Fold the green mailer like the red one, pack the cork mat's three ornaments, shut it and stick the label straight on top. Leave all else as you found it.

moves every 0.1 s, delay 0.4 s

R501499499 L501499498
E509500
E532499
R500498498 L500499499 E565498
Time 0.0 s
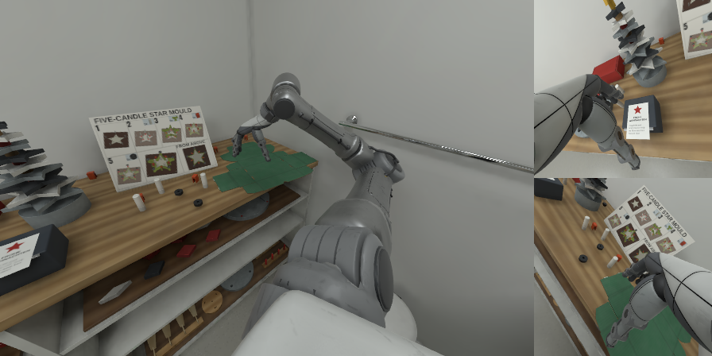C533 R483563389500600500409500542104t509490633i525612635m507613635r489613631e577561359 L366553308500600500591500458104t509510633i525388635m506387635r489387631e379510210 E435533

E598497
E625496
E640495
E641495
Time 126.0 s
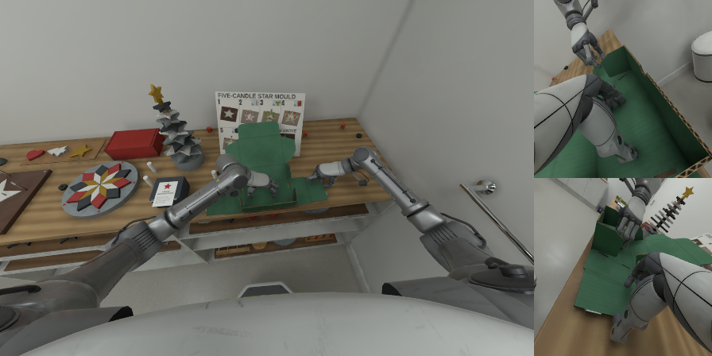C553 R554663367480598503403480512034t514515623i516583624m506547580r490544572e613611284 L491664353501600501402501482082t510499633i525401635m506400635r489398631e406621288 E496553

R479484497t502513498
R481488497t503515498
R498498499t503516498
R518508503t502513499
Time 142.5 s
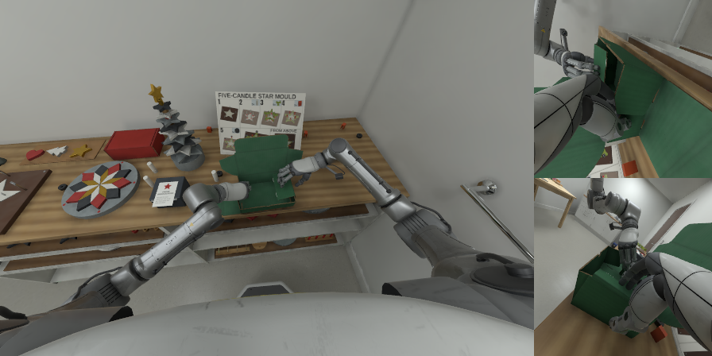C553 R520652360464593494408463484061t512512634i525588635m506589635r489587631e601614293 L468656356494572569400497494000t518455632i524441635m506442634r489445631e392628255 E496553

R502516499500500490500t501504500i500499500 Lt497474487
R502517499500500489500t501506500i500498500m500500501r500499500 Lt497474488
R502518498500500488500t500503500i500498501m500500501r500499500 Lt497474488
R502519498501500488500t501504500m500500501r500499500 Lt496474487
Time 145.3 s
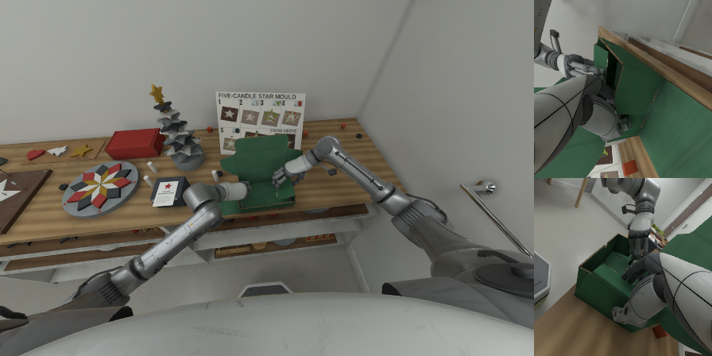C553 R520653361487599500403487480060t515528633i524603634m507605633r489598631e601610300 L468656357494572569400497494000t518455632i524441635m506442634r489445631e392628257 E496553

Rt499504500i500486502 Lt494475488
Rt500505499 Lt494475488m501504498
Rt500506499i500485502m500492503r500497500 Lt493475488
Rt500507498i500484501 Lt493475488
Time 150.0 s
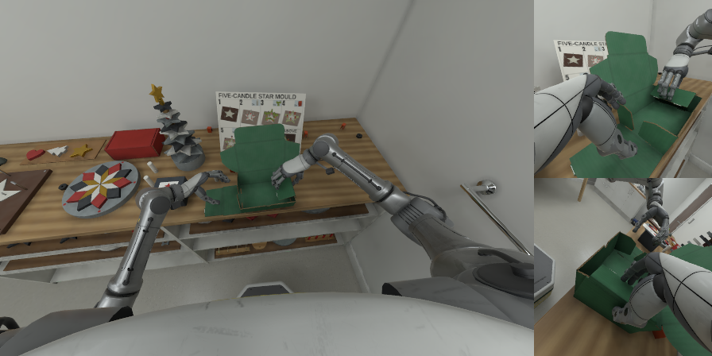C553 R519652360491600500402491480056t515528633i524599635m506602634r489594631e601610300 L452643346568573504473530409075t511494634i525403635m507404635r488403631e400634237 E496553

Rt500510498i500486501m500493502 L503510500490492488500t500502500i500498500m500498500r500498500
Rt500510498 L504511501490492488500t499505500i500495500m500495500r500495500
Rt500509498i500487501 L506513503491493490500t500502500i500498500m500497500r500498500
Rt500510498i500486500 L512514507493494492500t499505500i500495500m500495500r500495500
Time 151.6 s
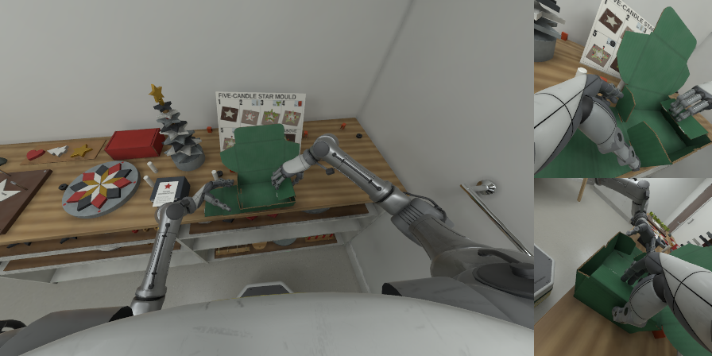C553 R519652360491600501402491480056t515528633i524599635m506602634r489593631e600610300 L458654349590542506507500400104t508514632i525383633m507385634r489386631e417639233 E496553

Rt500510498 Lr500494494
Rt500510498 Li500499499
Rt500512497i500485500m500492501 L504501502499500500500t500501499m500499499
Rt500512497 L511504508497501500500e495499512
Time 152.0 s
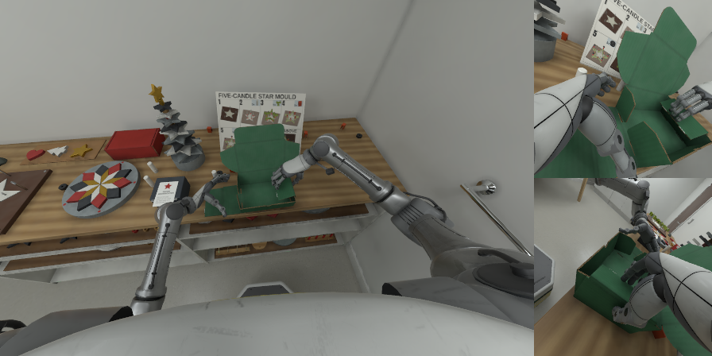C553 R519652360491600501402491480056t515528633i524599635m506602634r489593631e601610300 L458654349590542506507500400104t506538616i525359613m506361615r489360612e417639233 E496553

Rt500512497 L517506512495502500500e492498518
Rt500511497 L519507511495502500500
Rt500510498i500486501 L519505508497501500500
Rt500510498m500493502 L518503504
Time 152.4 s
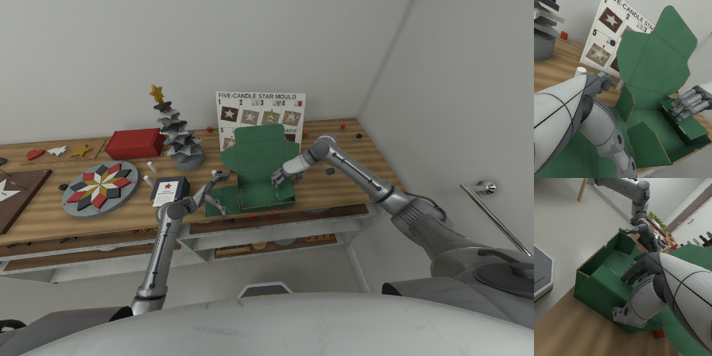C553 R519652360491600501402491480056t515528633i524599635m506601634r489593631e601610300 L459655350591542505506499400104t506538615i525358612m506358612r489357608e417639234 E496553

Rt500510498 L516502500500499500500e502501501
Rt500510497m500493501 L511501496500498500500e497500495
Rt500511497 L507500492500497500500e498500490
Rt500512497i500485500m500492501 L506500490500497500500e500500488
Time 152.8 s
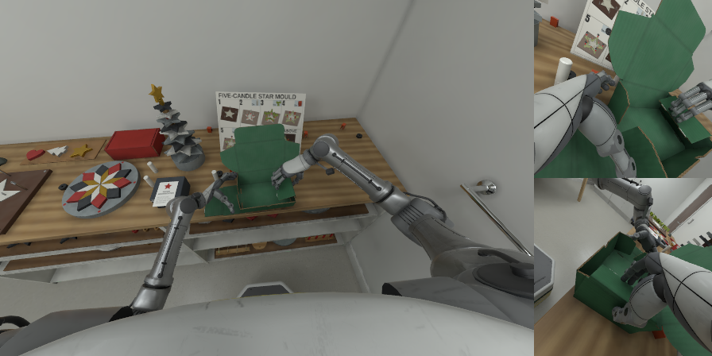C553 R519652360491600501402491480056t515528633i524599635m506601634r489593631e601610300 L467657354591542501504493400104t506538615i525358612m506357612r489357608e417639240 E496553

Rt500514497i500484500r500497500 L505500491500497500500i500501501e501500489
Rt500514497 Le501500495
Rt500513497 Li499502502
Rt500511497i500485500
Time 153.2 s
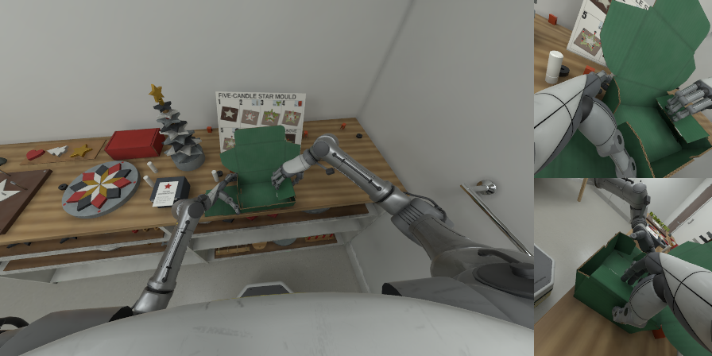C553 R519652360491600501402491480056t515528633i524599635m506601634r489593631e601610300 L471658352591542504507493401104t506538615i525356611m506357612r489357608e417639238 E496553

Rt500510497i500486500m500493501 Li500502502
Rt500510498 Li500502502
Rt500509498i500487500
R504508498500500496500t500507499i501488501m500494502 Li500503502
R503505498500500497500t500505499i501491501m500495501r500498500
R501503497500500498500t500502500i500496501m500498501r500499500
R500501497500500498500t500501500i500501500m500501500r500501500 L502500499500499500500t500499500m500501501r500501501
R500500497t500501500 L500499500i500501500m500500501r500504504
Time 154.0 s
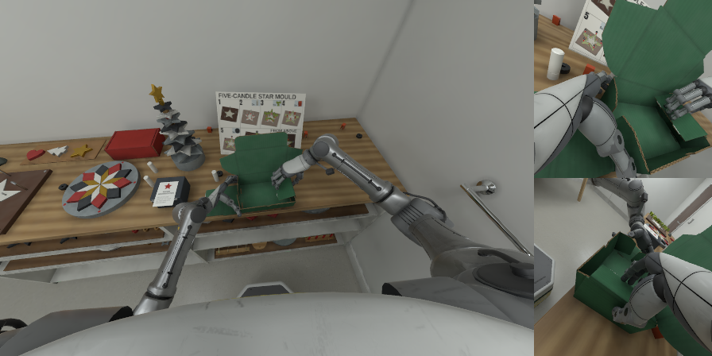C553 R519652360491600501402491480056t515527633i524599635m506601634r489593631e601610300 L472658351591542506509493401104t506538615i525357611m506357612r489357608e417640235 E496553

L498498501t499496503i500502502m500501501r500506506
Rr500499500 L497498502t499491506i500505503m500503501
L497499502t498485509i500508505m500505502
Rm500499500 L498499502500499500500t498486509r500501501
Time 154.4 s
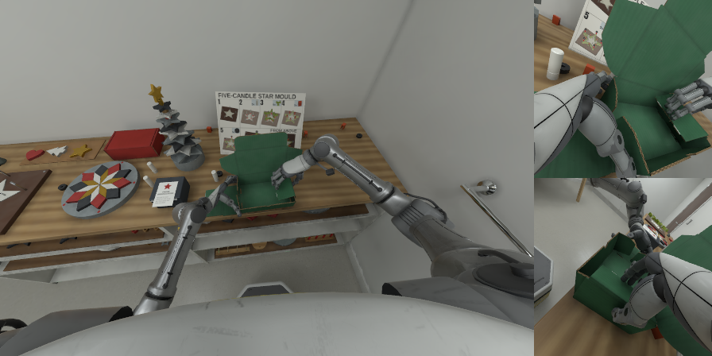C553 R518652359490600501402490481058t515526634i524599635m506601634r489592631e601610299 L472658350591542506510493401104t506538615i525358612m506358612r489357608e418640234 E496553

R500501498500500500500i501499500 L499499501t498486508i499506504m500504503r500502502
Rt501503499m500498500 L499499501t498487508i499505504
Rm500497500 L499499502t498487507m500502502r500502502
Rt501504499 Lt498486508i499506504m500503503r500503502
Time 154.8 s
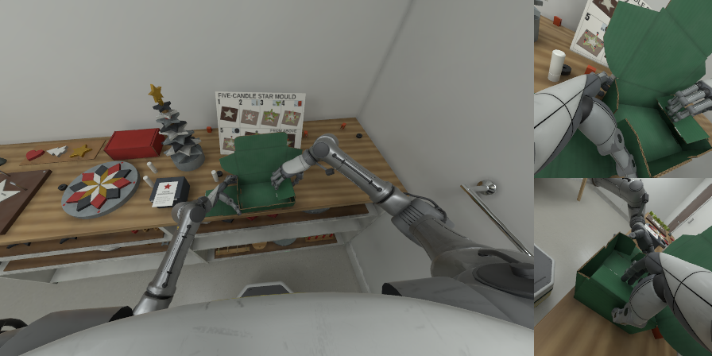C553 R518652359491600501402492481059t514526634i523600635m506602634r488593631e600610299 L471657351591542506510493401104t506534618i525363615m506361614r489363614e417639235 E496553

Ri500498500m500497500 Lt499485508m500503503r500503502
Rt501505499 Lt499485507m500503502
Rt501506499m500497499 L501499500t499486506i499505503r500502502
Rt501507499i501499500r500499500 Lt499489506i499504503
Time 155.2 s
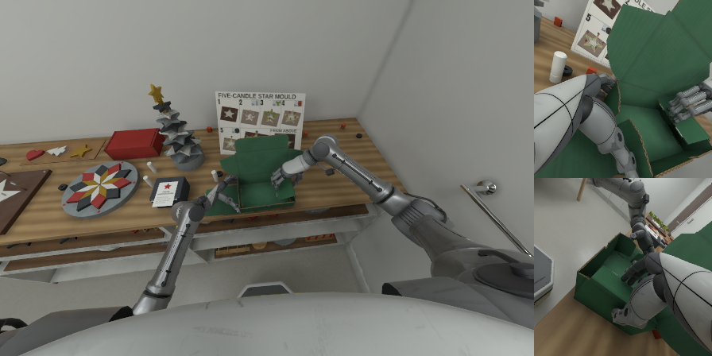C553 R518652359491600501402491481059t514525634i524600635m506600634r488592631e600610299 L470657352591542506510493401104t506531621i525366618m506364617r489365616e416639236 E496553

Rr500498500 Lt498492505i499503502
Rt502509499m500497500 Lt498496503m500500501
Lt498499501i499500500
Rt502510498r500498500 Lt498501500i500499500
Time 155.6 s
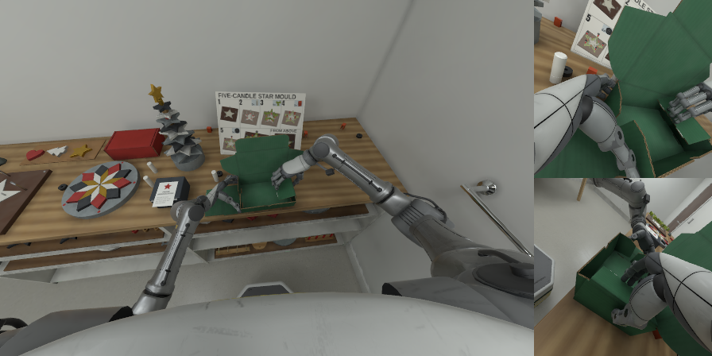C553 R519652359491600501402491481059t514524633i524599634m506599634r488592631e601610299 L470657352591542506510493401104t507527622i526368620m506366619r489368618e416639236 E496553

Rt502511498i500500501 Lt498504497i500498499m500499500r500496497
Rm500496500r500497500 Lt499511492i500495498m500498500r500496496
R500500499t502511498 L502501497503500501500t499513490i500494496m500496498r500495495
Rt502511498i499500500 L503504495505500501500i500497499m500498500r500498498
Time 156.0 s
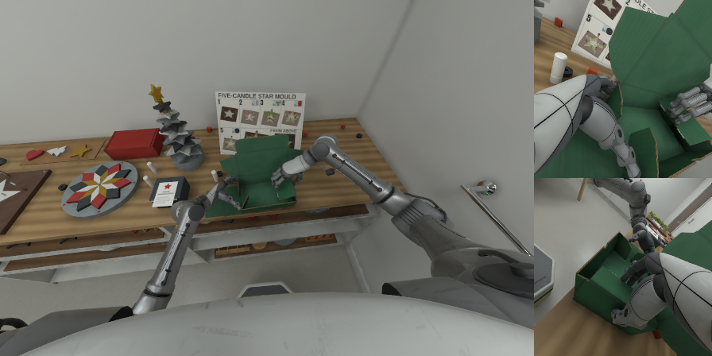C553 R519652359491600501402492480059t514524634i524598634m506599634r488592631e600610299 L470657352591542506510493401104t507522627i525370621m506367620r489369620e416639236 E496553

Rt502512498m499495499r500496500 L503506495507500501500t499509492i500497497m500497497r500497497
Rm499494499 L503506496508500500500t500503498
L503505498506499500500t500501500i500500499m500498498r500498498
Rt502512498m499493499 L503503499504498500500
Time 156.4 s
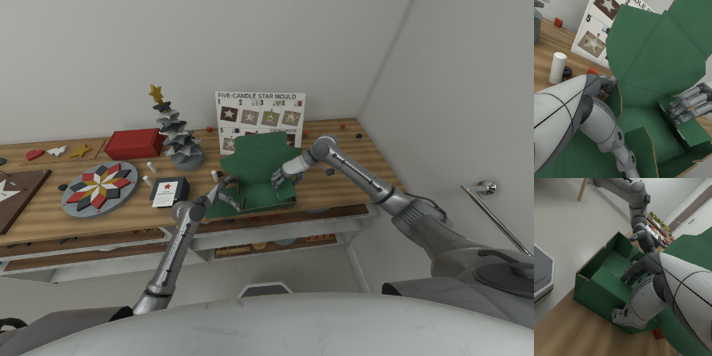C553 R519652359491600501402491480058t514525633i525599635m507599634r489592631e600610299 L470657352590542507510494401104t506532620i525365619m506365620r489365616e416639235 E496553

Rr500495500
Rt502512498
Rt502512497 Lt500499500
Lm500501500r500502502
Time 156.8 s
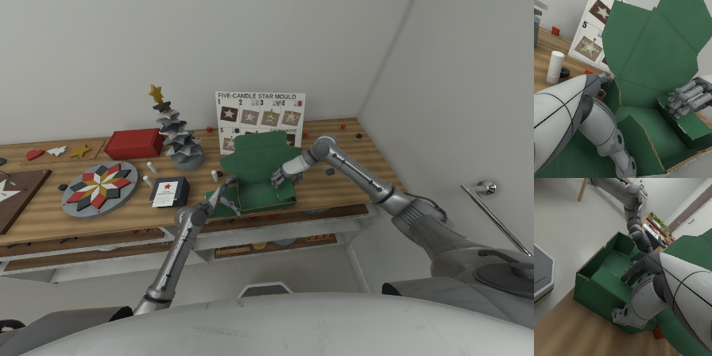C553 R519652359491600501402491480058t514525633i524599635m507600634r489592631e600610299 L471660351590542511510504401104t506538616i525361615m506362617r489362613e416639232 E496553

Rt502513497r500496499 Lt499496502i500503502m500502501r500505505
R499499499i500499499 L501499499499500500500t499496503i500504502
R499499499500500499500 L501497499497500500500t499496503i500504503m500502501r500504504
Rm500496501 L501497500497500500500t499496503i500504503
R499499498 Lt499496503m500501501
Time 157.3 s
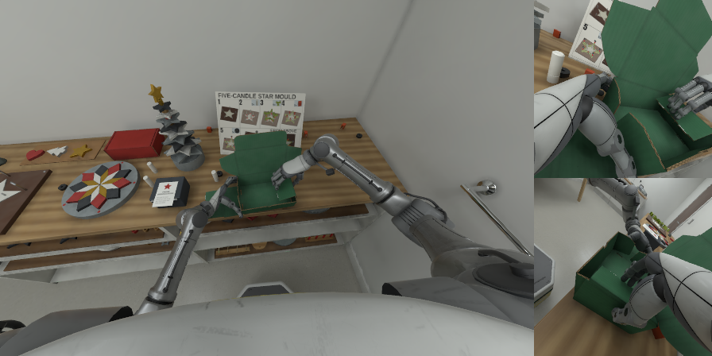C553 R519652359491600501402491480056t515526633i524599635m506597633r489590631e600610299 L472660351590542513512506401104t506537616i524360615m506362617r489363614e417640232 E496553

Rt503514497i500500501r500498500 L500498501t499496503
Rr500499501 Lt499496503
Ri500499500m501496500 L500498501t499496502
Ri500498500m501496500r500500501 L499498501t499496503
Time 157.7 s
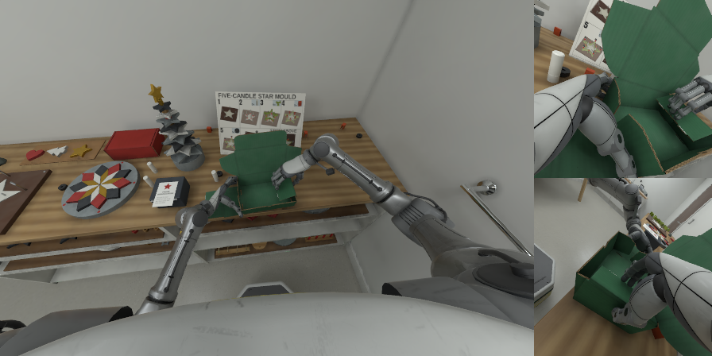C553 R519652359491600501402491480055t515526633i524598634m506597633r489588630e601610299 L472660351590542512512503401104t506536617i524362616m506364618r489367619e418640232 E496553

Rt503513496 Lt499495503
L499498500t499495503i501503502m500501500r500501500
Rm501497500r500501500 Lt499495503
Lt499495503
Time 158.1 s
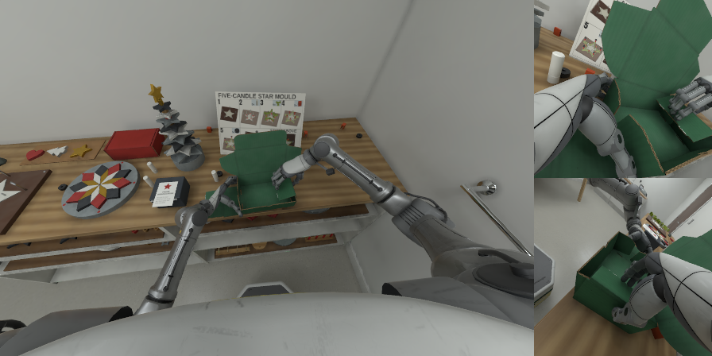C553 R519652359491600501402491480055t515527634i524599635m506597634r489588631e601610299 L471659351590542512512503401104t506536617i524362616m506365619r489367619e418640232 E496553

Lt499496503m500500501
Rt502512497 Lt499496503
Ri500498500m500496500r499500500 Lt499496503r500500501
R499499498500500501500
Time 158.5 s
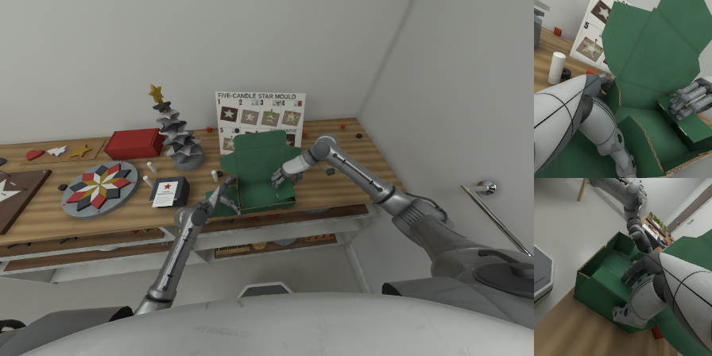C553 R519652359491600501402491480054t515528633i524598635m506598634r489589631e601610299 L471659351590542512512503401104t506536617i524363617m506366619r489368619e417640233 E496553

R500498498500500504500t502511497 Lt499495503
R500497498499500505500t502511498
R500497497499500505500r501500500
R500498498500500504500t502510498
R499498498 Lt499495503
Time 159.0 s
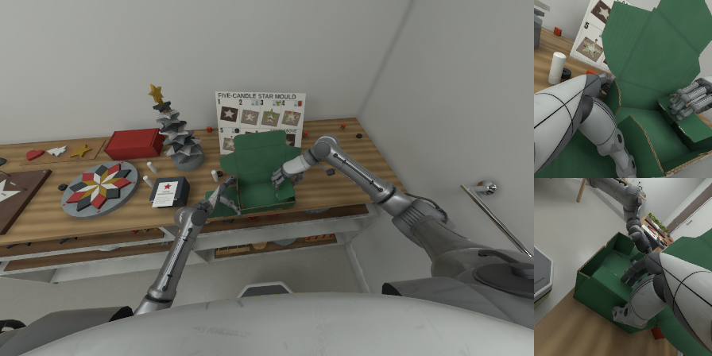C553 R519652359490599501402490481054t515528633i524598635m506598634r488590631e601610299 L471659351590542512512503401104t506536617i524363617m506365620r489368619e417640232 E496553

Rt502509498i500501500m500499499 Lt499495503i500502502m500501500
Rm500500499 Lt499495503
Lt499495503i500503502r500501500
Rt502508498m500501500 Lt499495503
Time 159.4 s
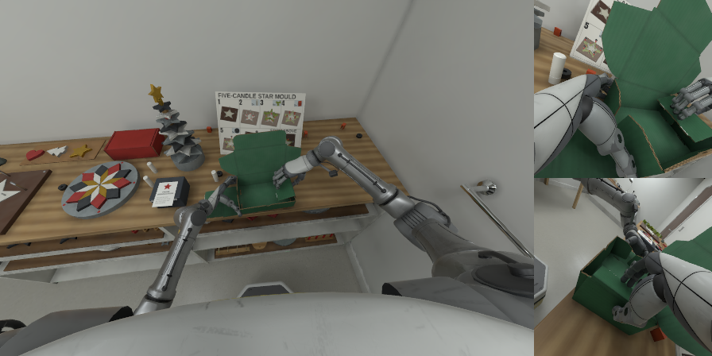C553 R519651359482598500403483481051t515529633i524597635m506595634r489590631e602611297 L471659351590542512511503401104t506535617i524364617m506365620r489368620e417639233 E496553

Lt499495503
Ri500499500 Lt499495503
Rt501507499m500501501 Lt499495503
Lt499495503m500500501
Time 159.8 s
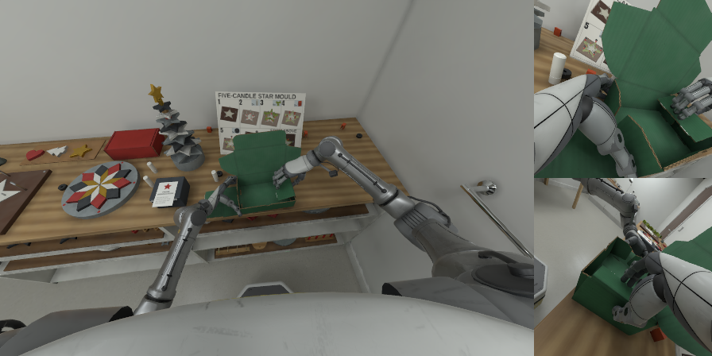C553 R519651359482598500403483481052t515529633i524598635m506596633r489590631e602611296 L471659351590542512511503401104t506535618i524364618m506366620r489369620e417639233 E496553

Rm500501500
hold
hold
Rm500499500
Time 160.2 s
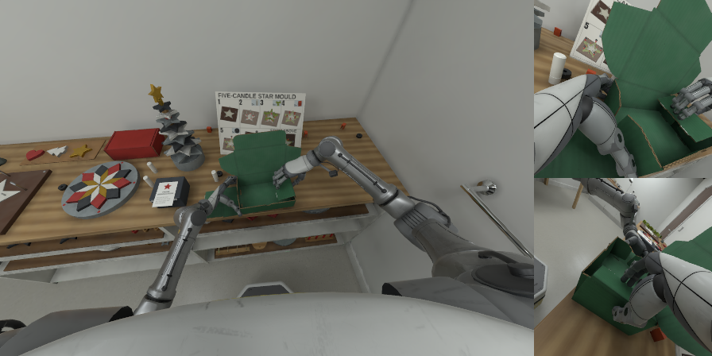C553 R519651359482598500403483481053t515528633i524597634m507597634r489590631e602611297 L471659351590542512511503401104t506535618i524365618m506366620r489370620e417639233 E496553

Rt501507498
Rm500498500
Rm500497500
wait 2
Ri501500501
Rt499497501i501495501m500500502r500498500
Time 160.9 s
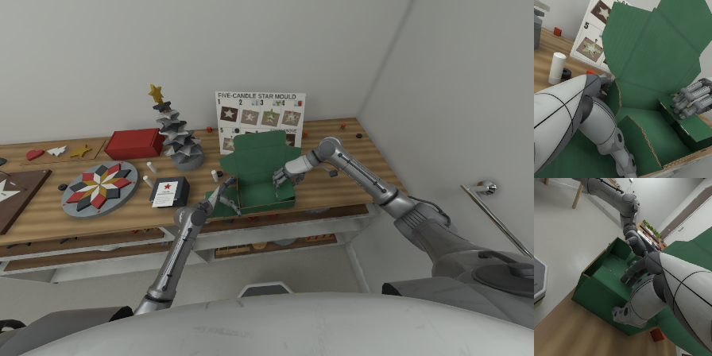C553 R519651359482598500403483481053t515527633i524597634m507597633r489590631e602611297 L471659351590542512511503401104t506534618i524365618m506366621r489370620e417639233 E496553

R499501499499500500500t499495501i501493501
R499502498498500499500t500507499m500497501r500501500 Lt499495503i501503502m500501500r500501501
R499502499t501512498i500498500 L500499500t499496503i500503502m500502501
R499502499499500499500t501508499m500498500r500501500 Lt499495503
R499503498t501507499 Lt499493504i500504503m500502501r500501501
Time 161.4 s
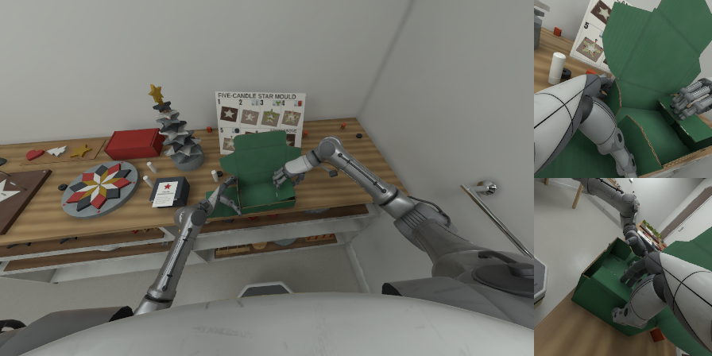C553 R519651359482598500403483481055t514524634i524595635m506595635r489589631e602611297 L471659351590542512511503401104t506534619i524365618m506366621r489370620e417639233 E496553

R499503498t501508499 Lt499493504m500502501r500501501
R499502498499500500500t501509498m500499500 Lt499492504i500505503
Rt501509498 Lt499492504i500505503r500501501
Rt501510498i500498500 Lt499492505i500505503m500502501
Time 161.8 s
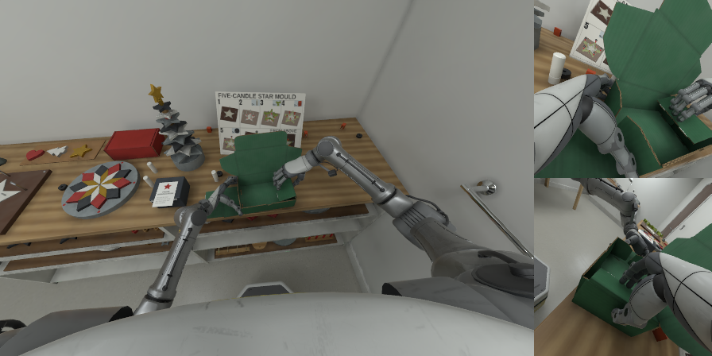C553 R519652359484599498403484481052t514525634i525592635m506593635r489590631e601611297 L471659351590542512512503401104t506533620i524366619m506368621r489370621e417640233 E496553

Rt501511498m500498500 Lt499491505i500505503
Rt501512498i500497500 Lt499490505i500505503m500502501
Rt501513497i500497500 Lt499490505i500505503
Rt502514497i500496500m500498500 Lt499490506i500505503m500502501
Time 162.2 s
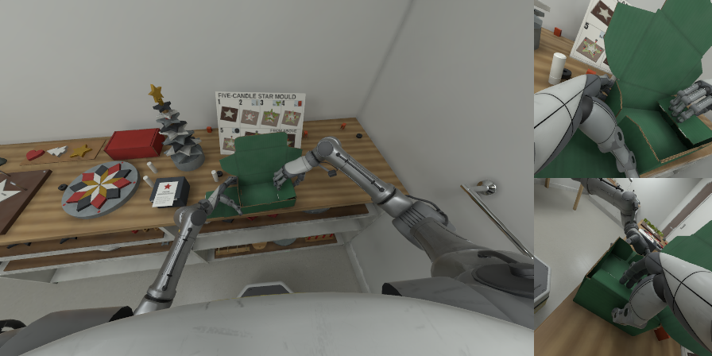C553 R519653359484599497403484481051t515525633i524592635m506593635r489590631e601611298 L471659351590542512512503401104t507531620i524367620m506369622r489371622e417639233 E496553

Rt502517496i500495500m500496499r500499500 Lt499489506i500506503r500501500
Rt502518496i499494500r500498500 Lt499489506m500502501
Rt502520495i499494499m500496499 Lt499493504i500503502m500501501
Rt503521495i499494500 Lt499498501i500500501m500499500
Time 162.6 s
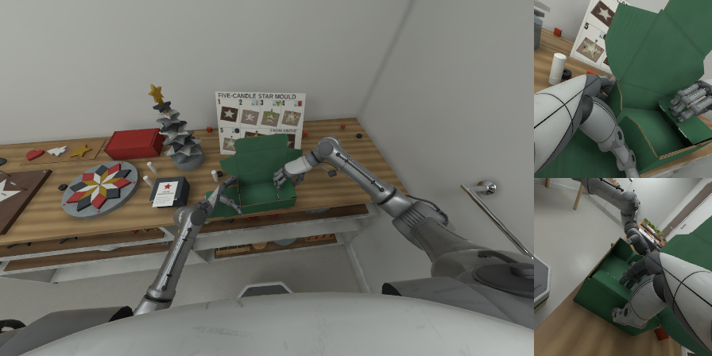C553 R519653359484599497403484481049t515526633i524591635m506592635r489590631e601611298 L471659351590543512511503401104t507529621i525369622m506371623r489372622e417639233 E496553

Rt503522494m500498500 Lt499498499
Rt502519495i500495500 Lt499500497i500503501m500501500
Rt502520494m500499500 Lt498502497i499507503m500504501
Rt501515496i501498499m500501500 Lt498503497i499509504
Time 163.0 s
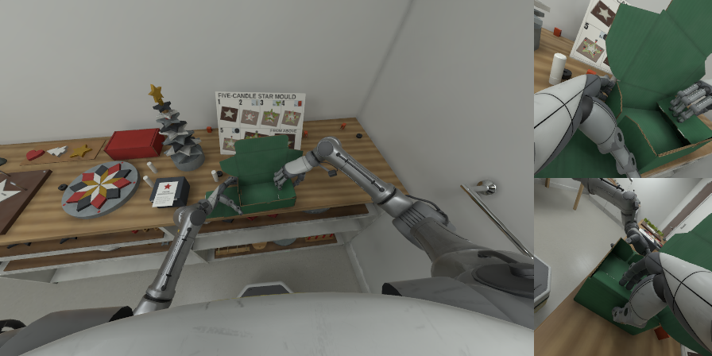C553 R519653359484599497403484481043t515528633i524587635m506588634r489588631e601611298 L470659351590543511511503401104t506529624i525370622m506371623r489372622e416639233 E496553

Rt501512497i501500500 Lt497503497i499509505m499506502r500504502
R497500497t502520494i500498500m500500501 Lt497502497i499510505m499507502
R498502498500499500500t503524492i500495500m500498500 Lt497501498i499511506r500505502
R499504498t503528490i499492499m500497499 Lt497501498i499512506m500507503
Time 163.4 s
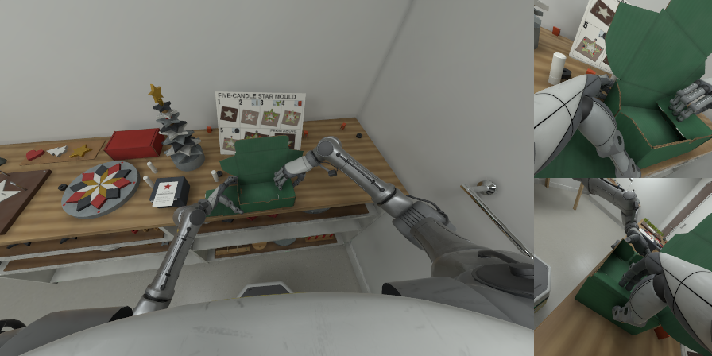C553 R519653359484599497403484482040t515529633i524585635m506586634r489588631e601611297 L470659351590543510510503401104t507523626i525366620m507367622r489370621e416639233 E496553

R500506498500500500500t503530490i499488498m500493499 Lt496500498m500508503r501506502
R499506497t503529490i499487498r500496500 Lt496500499i499513506
R498507497t502525491i500487498m500495500 Lt496499499i499514507m499509503
R498508497t502524491i500489498 Lt496498500
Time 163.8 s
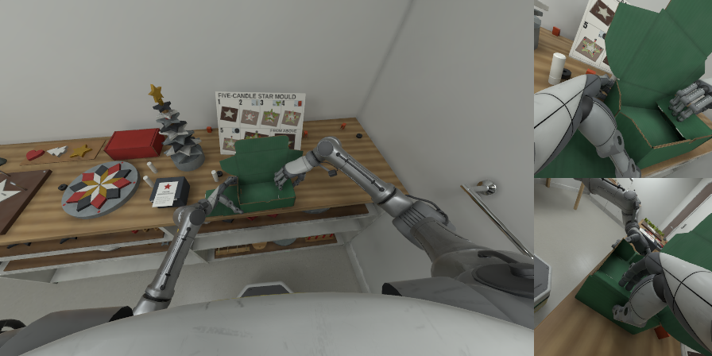C553 R520653359485599497403484481038t515531633i524585635m506586635r489588631e601611298 L470659351590543510510503401104t507523626i525366620m507367622r489370621e415639233 E496553

R497508496t502523491i500490498 Lt495497500i500514507
R497507496t502523491i499491498 Lt495496500m500509502
R496507496500500499500t502523490i499491498m500499499 Lt495494500i500514506r501505502
R496507496500500498500t502522490 Lt495493501i499515506
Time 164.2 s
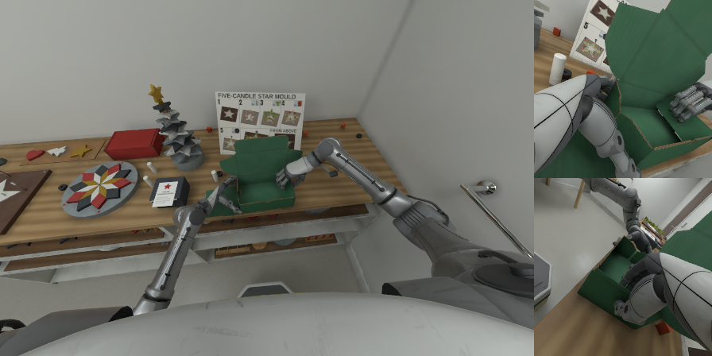C553 R521655360485599498403485481023t517539631i524578634m506579634r489584631e601611298 L470659351590543511510503401104t507524626i525368621m506368623r489371621e415639233 E496553

R496507496500500497500t501522491 Lt495493502i499516507m500509503
R495507496500499496500t501521491 L504499501t494492502r501506503
R495507496501499495500t501520491 Lt494491502i499517507m500510503
R496508496501500495500t501521491 Lt494490503
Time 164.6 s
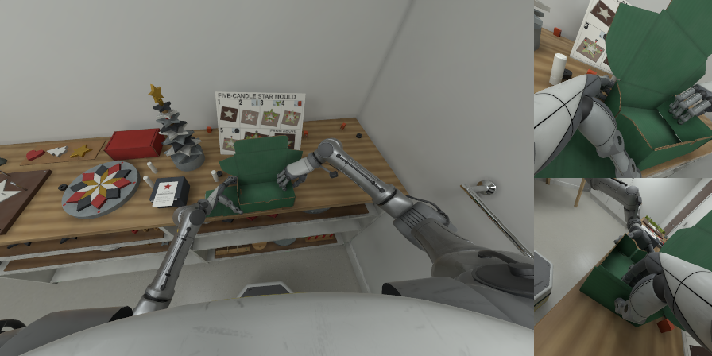C553 R522656360486599498403486482018t518542630i524575634m506578633r489584631e601611297 L470659351590543511511503401104t507524626i525368621m507369623r489372621e415639233 E496553

R496508496500499496500t501521491 Lt494489503r501506503
R496508496500499496500t501521491 Lt494488503i500517507
R496508496501499496500t501521491 Lt493487504i500517507r501507503
R496508496501498497500t501521491 Lt493486504i499518507m499509503
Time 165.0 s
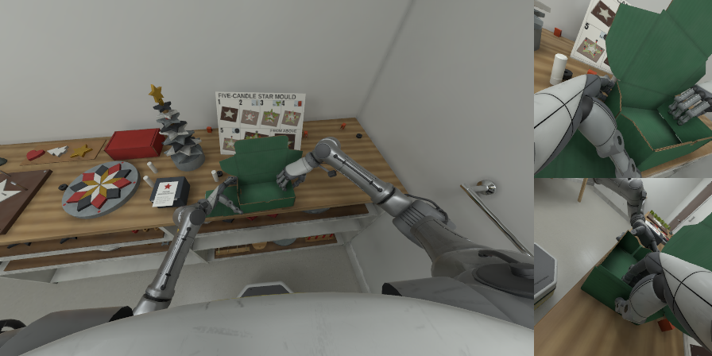C553 R522656360492600499402492481017t518543629i524575634m506577633r489584631e601610299 L470659352590543511511503401104t507525626i525369622m507370623r489373622e416639234 E496553

R497509497500498497500t501521491 Lt493485504m499510503r501508503
R497508497500499497500t501521491 Lt493483505i499518507
R497507496t501521491 Lt493482505i499519507
R497506496499499501500t501521491 Lt493481505i499520507
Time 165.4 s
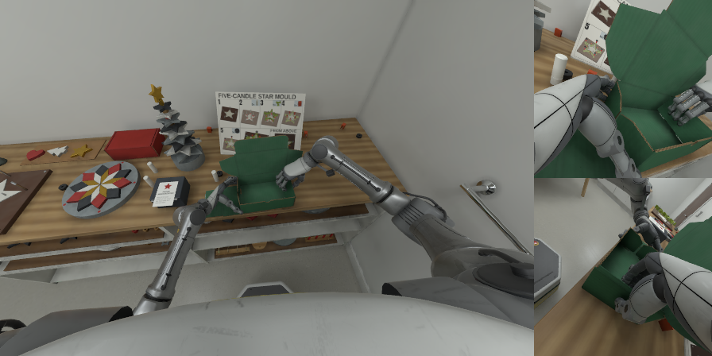C553 R522657360497600500402497480017t518543630i524574633m506577633r489584631e601609300 L470659352590543511511503401104t507526625i525370622m507371624r489373622e416639234 E496553

R498505497498499505500t501521491 Lt493480506m500510503
R499503497498500508500t501521491 Lt493480506r501508503
R499502497498500510500t501521491 Lt493480506
R498502497499500508500t502525490i500486497m500495500r500497500 Lt493479506
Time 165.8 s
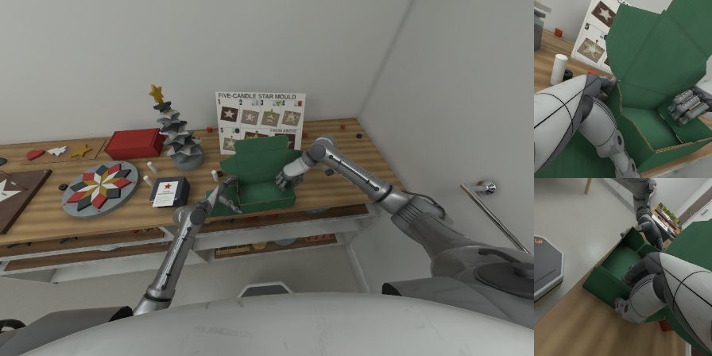C553 R522657360500600500402500479017t518543630i523575633m506577633r489584631e600609301 L470659352590543512511503401104t507526625i525371622m506371624r489374623e416639234 E496553

R497503496500500501500t502525490m500494500r500494500 Lt493479506
R495505496501499494500t502525489 Lt493479506
R494507496502499489500t502524489 Lt493479506
R494508496502500490500t502525488 Lt493479506i500520507
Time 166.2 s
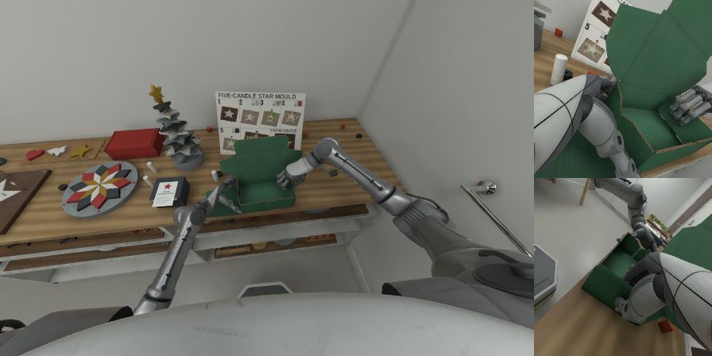C553 R522656360488599498403488479017t518544630i524575634m506577633r489584631e601610299 L470659352590543512512503401104t507527625i525371623m507372624r489374623e416639233 E496553

R495508496501500494500t502525488 Lt493479506r501508503
Rt502525488 Lt493479506
Rt502525488 Lt493479506i499520507
Rt502526488 Lt493479506
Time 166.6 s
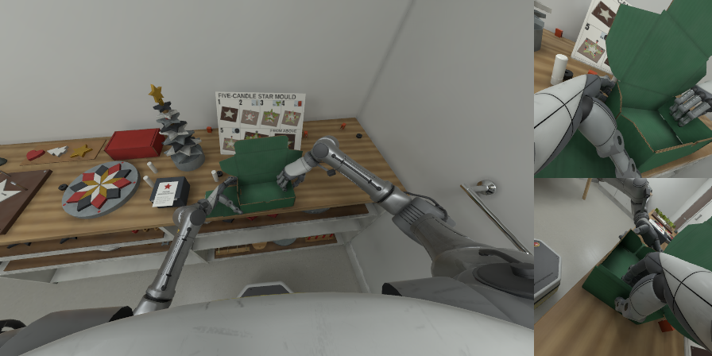C553 R522656360497600500402497479014t518544631i524574634m506574633r489578631e601609300 L470659352590543512512503401104t507527625i525371623m506372624r489374623e416639233 E496553

R497507497t502526488 Lt496489505i500511505m500505502r501504502
R498504497t502526488 Lt500499500i500501500m500501500r500501500
R498502497t502526488 L504500500t500499500i500499499m500499499r500499499
R498500497t502525488 L504500499t500499500i500498499m500498499
R498499497t502525487 Lt500502499i500499499m500499499r500499499
R498498497t502525488 L502499500m500499499r500499499
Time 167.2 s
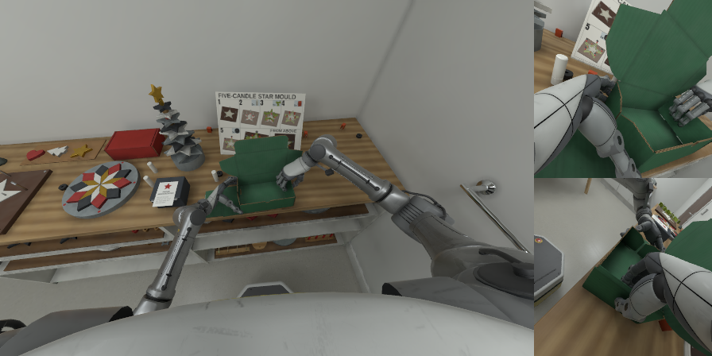C553 R522656360500600501402500479014t518544631i524574634m506574633r489578631e600609301 L470659352590543512512503401104t507528625i525372623m506372624r489374623e416639234 E496553

R498497497t503527487i499484495m500494498r500499500 Lt500504495i500497497m500496497r500496497
R498495497t503527487r500496500 Lt500502495i500497497m500497497
Rt503527487i499483495 L500499499t500502495i500497497
R498499498t503526487 Lt500501496
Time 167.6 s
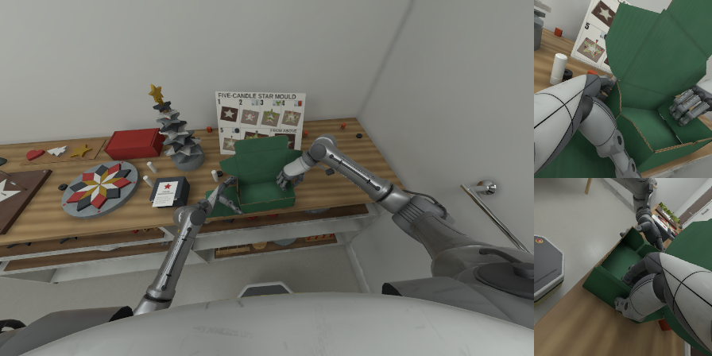C553 R522656360500600500402500479014t518544631i524574634m506574634r489578631e601608301 L470659351590543512511503401104t507528625i525369621m507369623r489372621e416639233 E496553

R498502499t502526487m500493498 Lt501496499i501500500r500501500
R498502499t502526487i498482495 L500500500i500502502
R499501498t502526487
Rt503527487 L500500500t500498499i500503502
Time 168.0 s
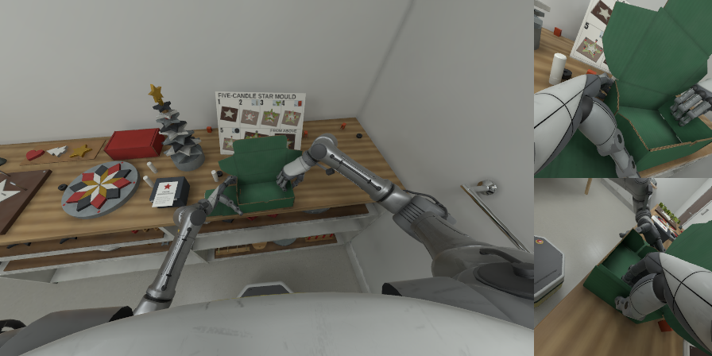C553 R522655359500600500402500479013t518546631i524575634m507574634r489575631e601608301 L470659351590543511511503401104t506532621i525365617m507366620r489368618e416639233 E496553

Rt503527487 Lt500499499i500503502
Rt502526487 Lt500500499i500504503m500501501
Rt502526486
Rt502526486 Lt500497502i499500500r500499501
